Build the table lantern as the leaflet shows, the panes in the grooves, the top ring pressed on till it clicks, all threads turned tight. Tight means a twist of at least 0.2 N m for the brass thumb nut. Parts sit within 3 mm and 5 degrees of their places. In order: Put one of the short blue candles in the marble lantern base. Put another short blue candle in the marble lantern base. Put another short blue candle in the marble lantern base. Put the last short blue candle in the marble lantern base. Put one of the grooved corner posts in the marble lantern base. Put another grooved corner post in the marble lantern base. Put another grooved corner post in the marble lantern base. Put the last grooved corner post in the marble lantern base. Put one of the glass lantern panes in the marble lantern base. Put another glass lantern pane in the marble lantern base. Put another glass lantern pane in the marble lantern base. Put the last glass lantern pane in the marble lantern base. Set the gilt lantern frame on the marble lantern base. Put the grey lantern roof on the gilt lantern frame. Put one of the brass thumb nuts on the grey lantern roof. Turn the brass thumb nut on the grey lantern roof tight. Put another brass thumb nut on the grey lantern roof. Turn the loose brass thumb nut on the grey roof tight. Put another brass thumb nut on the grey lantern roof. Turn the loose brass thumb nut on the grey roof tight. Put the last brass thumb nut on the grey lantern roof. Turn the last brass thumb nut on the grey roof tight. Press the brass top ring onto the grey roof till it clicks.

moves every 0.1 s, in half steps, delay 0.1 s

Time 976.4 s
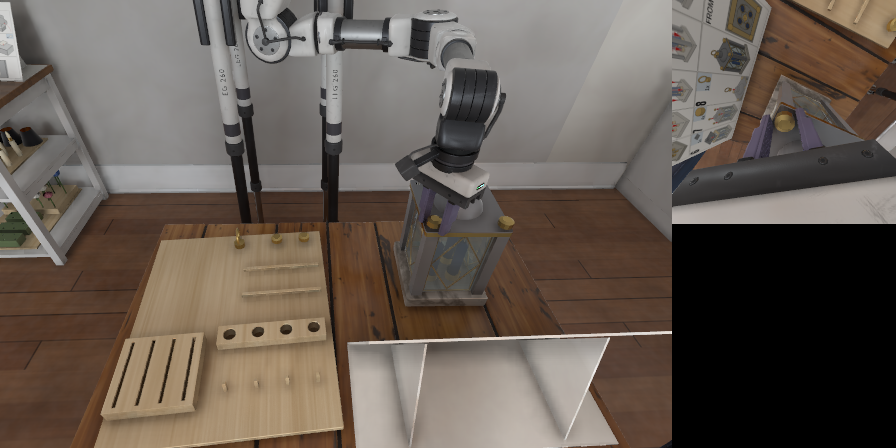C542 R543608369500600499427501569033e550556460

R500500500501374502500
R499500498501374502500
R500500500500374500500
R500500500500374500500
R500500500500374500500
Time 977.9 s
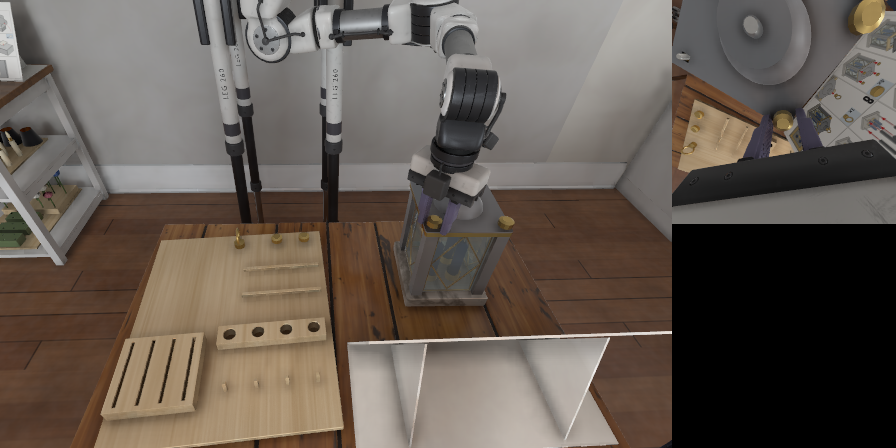C542 R543608369500600499582500443033e549547460

hold
hold
hold
R500500500500508500500
R500500500500550500500e503514501
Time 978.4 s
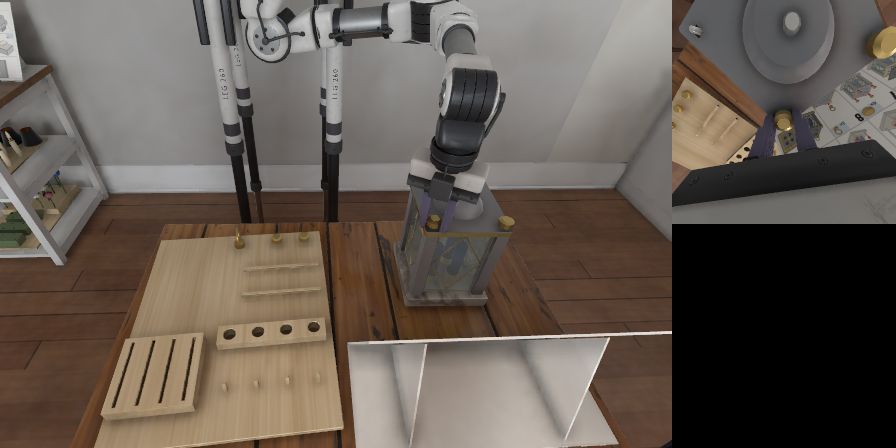C542 R543609369500600499590500456025e549547460

R500500500500596500500
R500500500500620500500
R500500500500624500500
R502500499500626500500
R502500499500626500500
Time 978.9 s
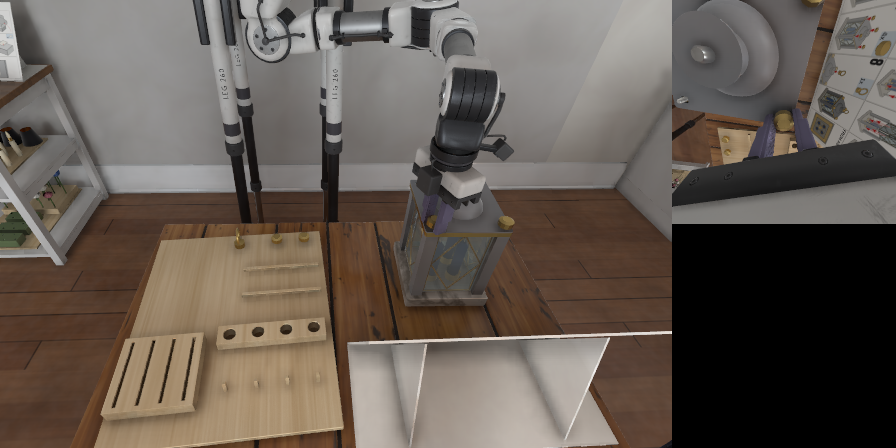C542 R542609369500600499534499406025e549550460

R502500499500626500500
R501500497500626500500e502518499
R501500497500626500500
R501500497499626498500
R501500497499626498500
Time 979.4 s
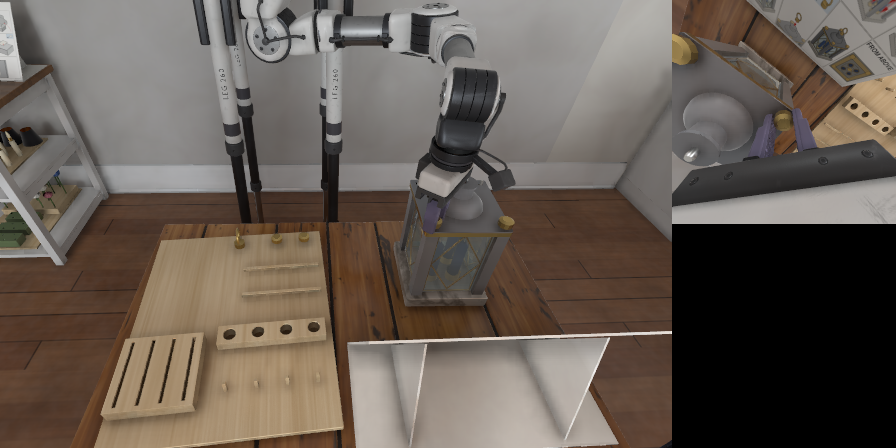C542 R543609370499600499431499427025e550553460

R501500497500626500500
R501500497500626500500
R500500496500628500500
R500500496500628500500
R500500496500626500500e500512496
